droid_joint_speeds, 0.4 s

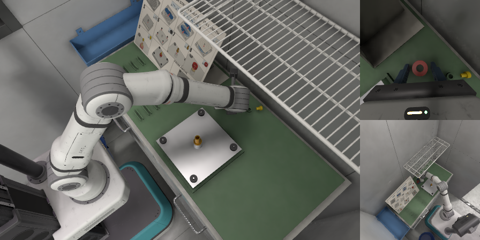R joints 20 31 97 37 50 82, 640 -106 32, 28 38 -88, 81 -58 0, 56. Torso joints 358. Base. Camera 262 -434 868, 21 41 -89, 80 -60 -9

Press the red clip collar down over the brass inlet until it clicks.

[-0.11, 0.07, -0.39, -0.59, 0.52, -0.33, 0.49, 0.000, 0.000, 0.000, 0.000]
